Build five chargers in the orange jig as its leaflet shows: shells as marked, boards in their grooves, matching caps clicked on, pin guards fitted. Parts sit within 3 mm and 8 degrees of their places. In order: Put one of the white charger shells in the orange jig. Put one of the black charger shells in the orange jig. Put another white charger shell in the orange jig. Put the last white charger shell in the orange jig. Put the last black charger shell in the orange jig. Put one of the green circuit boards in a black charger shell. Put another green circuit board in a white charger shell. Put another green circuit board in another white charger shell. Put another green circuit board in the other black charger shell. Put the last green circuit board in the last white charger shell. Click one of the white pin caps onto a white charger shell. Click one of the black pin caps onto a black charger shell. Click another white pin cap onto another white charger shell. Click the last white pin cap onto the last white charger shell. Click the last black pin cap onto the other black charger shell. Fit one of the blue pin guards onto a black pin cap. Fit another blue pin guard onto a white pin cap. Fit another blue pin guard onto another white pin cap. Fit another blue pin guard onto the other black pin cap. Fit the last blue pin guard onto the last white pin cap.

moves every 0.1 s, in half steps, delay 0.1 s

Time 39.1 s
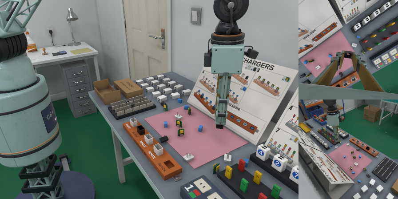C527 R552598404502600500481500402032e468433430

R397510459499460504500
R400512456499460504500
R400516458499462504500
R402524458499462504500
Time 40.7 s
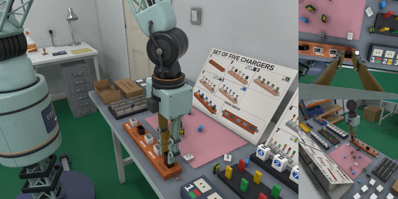C527 R510619386500600500548500412032e459431412

R500510500
R500512500
hold
R500502500
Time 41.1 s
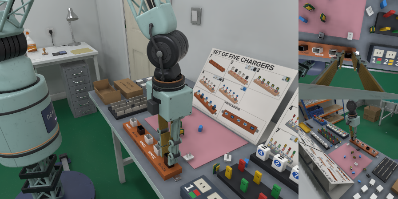C527 R510620386500600500548500412032e460432411

hold
hold
R500510500
R500518500
R500516500
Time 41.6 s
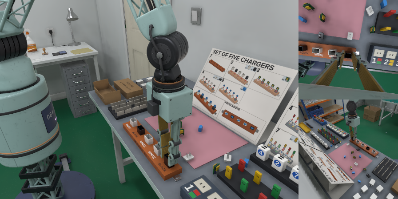C527 R510621386500600500548500412032e460433411

hold
hold
hold
R499500498500500500511
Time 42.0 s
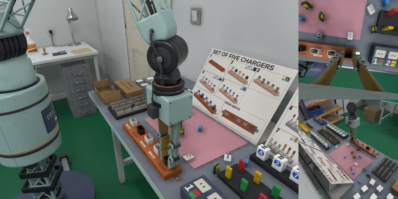C527 R510623386500600500548500412032e461434411

hold
hold
hold
hold
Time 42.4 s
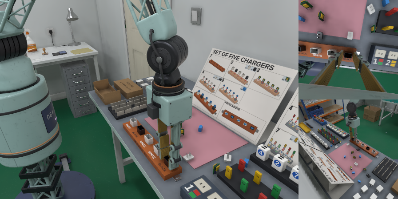C527 R510623386500600500548500412043e461434411

hold
R504464507500502500500
R507430519500506500485
R515420546500510500500
R526442569500510500500
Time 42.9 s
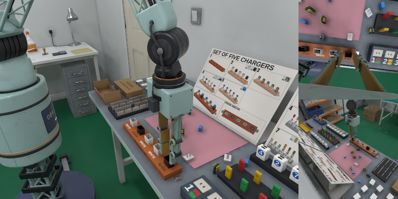C527 R510616388500600500546500411043e458429414

R535470592501510502500
R538488601502510501500
R538504603502512501500
R536508602502512499500
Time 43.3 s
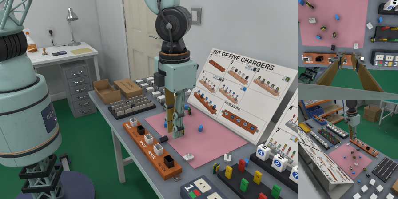C527 R517608405500600499538499408028e457423428

R535522598502510499500
R532542589504510499500
R522558560504508499500
R511558530504506499500
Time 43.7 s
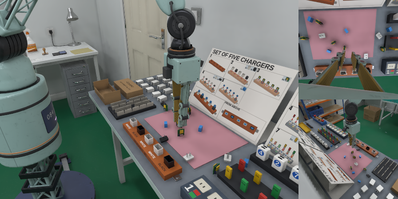C527 R524612426499600498530499405028e465427441

R503538510
R501514502503502497500
hold
hold
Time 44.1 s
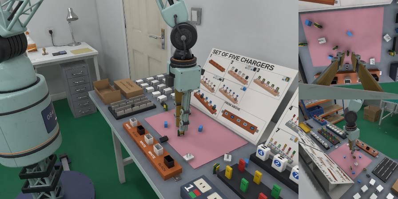C527 R525620430499600499527500404028e470432442

R498510501500498500500
R498516501
R501518502500498500500
R500512500
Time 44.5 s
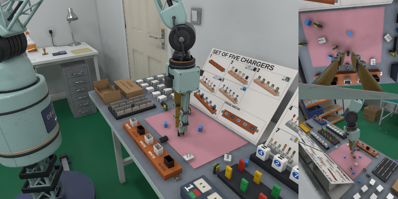C527 R525622430500600500528500404028e471433442

R500506500
hold
hold
R500500500500500500472
hold
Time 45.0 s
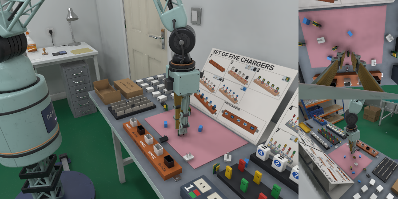C527 R525624430500600500529500404028e472434441

hold
hold
hold
hold
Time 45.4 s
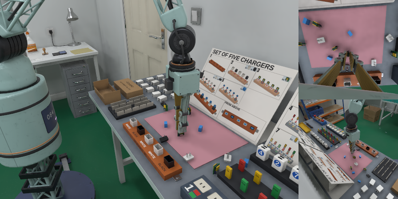C527 R525624430500600500529500404013e472435441

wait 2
R500464500500512500500
R500428500500524500500
R498402501500530500500
R500404500501536502500
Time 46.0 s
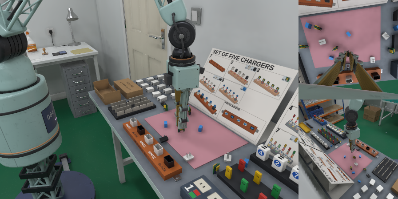C527 R525616430501600500520499402013e467429442

R498404494501538504500
R496404487501538502500
R487418464501540502500
R477434442501540502500
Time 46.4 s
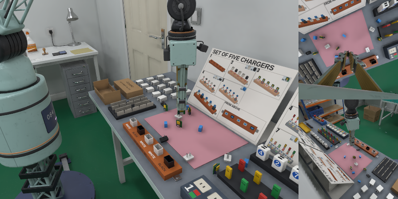C527 R525595429501600499493499400013e454417444

R471460421502540501500
R467478409501540502500
R466490404499540502500
R466496406499538502500
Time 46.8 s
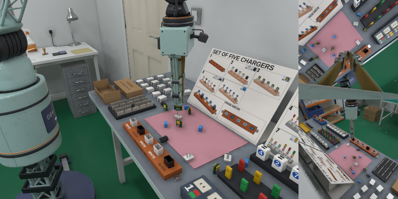C527 R519585414501600501463501407013e445411436

R466504406497538503500
R466516410497538503500
R472542427496540501500
R480570445496540501500
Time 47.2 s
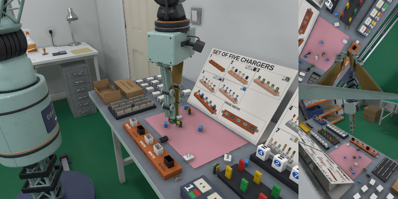C527 R513586394500600501438501421013e442412425

R489590470496538501500
R494594487496536501500
R499586498496532499500
R501570502498524499500
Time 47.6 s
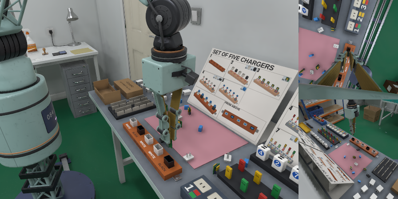C527 R510603386499600501418500442013e450422416

R501540502498514499500
hold
hold
R498500501
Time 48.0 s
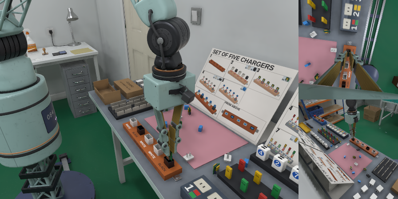C527 R510612386499600500412499453013e455427414

hold
hold
R500502500
R501506502
R501514502
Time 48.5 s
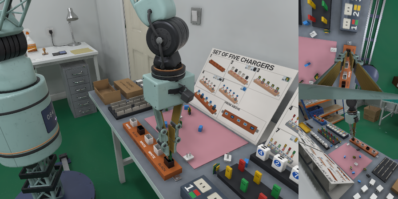C527 R510612386499600500412499452013e455427414

R500520500
R500516500
hold
hold
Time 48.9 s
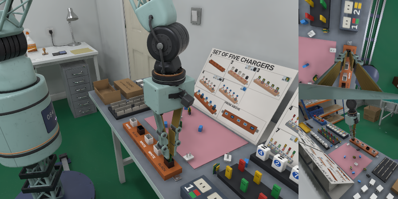C527 R510616386499600500412499452013e457429413

hold
R500514500
R499526498
R499522498
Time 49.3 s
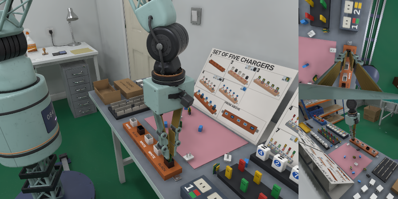C527 R510617386499600500412499452013e458430413

hold
hold
hold
R500500500500500500511
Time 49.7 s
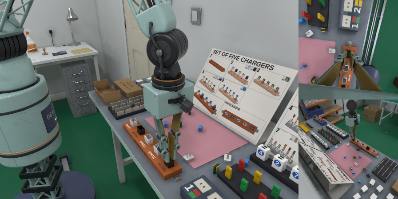C527 R510619386500600500412500452013e459431412

hold
hold
hold
hold
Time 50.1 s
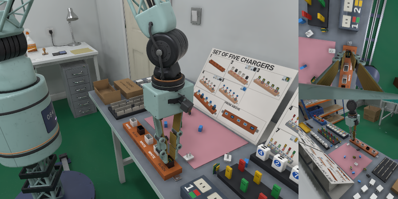C527 R510619386500600500412500452024e459431412

hold
R530484495500496500519
R562470490500492500500
R590480486501488502500
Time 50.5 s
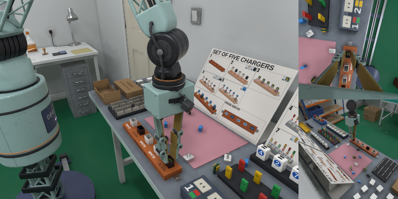C527 R512618386500600500413500451033e459431412

R603502483500486500500
R611516482500486500500
R606516484499486498500
R591522484499488496500
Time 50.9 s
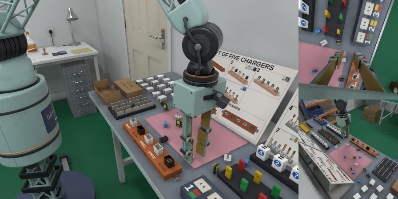C527 R532616383498600500418498444043e467440413

R569528488498490494500
R538520495
hold
R500500500
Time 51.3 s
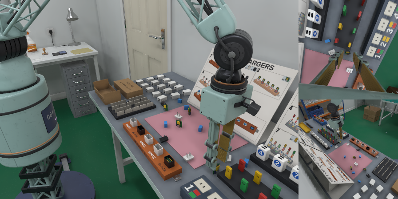C527 R547621380498600500422498438043e475450412

hold
hold
hold
R501508502
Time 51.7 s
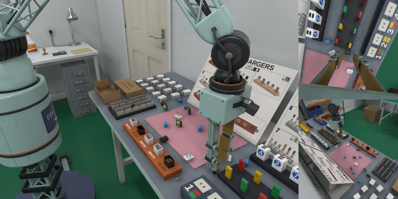C527 R547621380500600500422499438043e475449412

R501516502
R501518502
R501512502
R500506500
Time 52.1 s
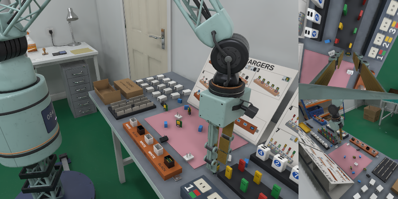C527 R547624381500600500422500438043e476451412

hold
R500500500500500500460
R500500500500500500460
R500500500500500500460
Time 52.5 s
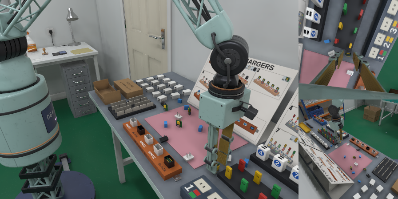C527 R547624381500600500422500438043e476451412

R500500500500500500461
hold
hold
hold
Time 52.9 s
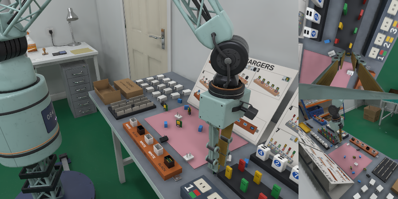C527 R547624381500600500422500438027e476451412

hold
R476476511500486500500
R454450522500470500500
R441430527500462500500
R441434527501462502500
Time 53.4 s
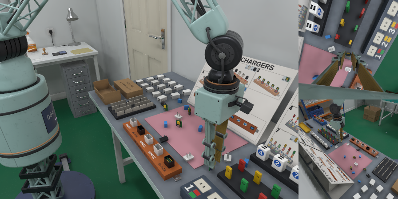C527 R543620383501600499429500430027e472445414

R439436528504462505500
R437432529504462505500
R439432528502462506500
R440434530501460504500
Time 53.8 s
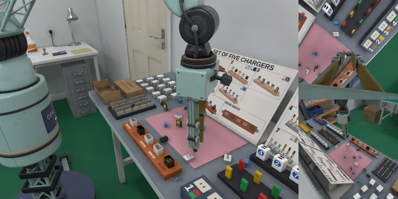C527 R530605389502600499452500412027e460429419

R440434530501460504500
R439434528502462506500
R439432528502462506500
R437440529502460506500
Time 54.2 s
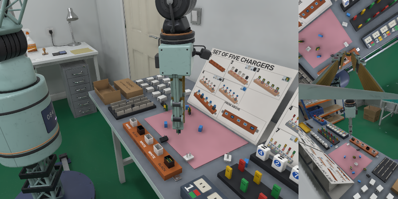C527 R517591395502600499479499402027e446415425

R438470530501460504500
R443508527501462504500
R463552517501462504500
R485580506503462503500
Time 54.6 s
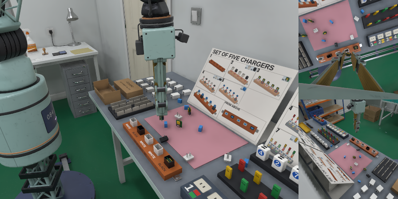C527 R504584401502600499509498400027e436406430

R500596500502462501500
R500594500500462500500
R500580500499468498500
R500564500498476499500
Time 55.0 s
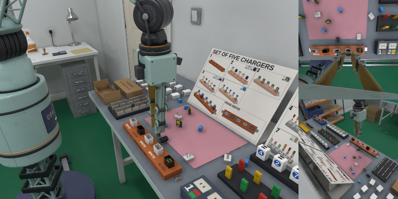C527 R502603401500600501537501407027e448416424

R498536501499486498500
hold
R500498500
hold
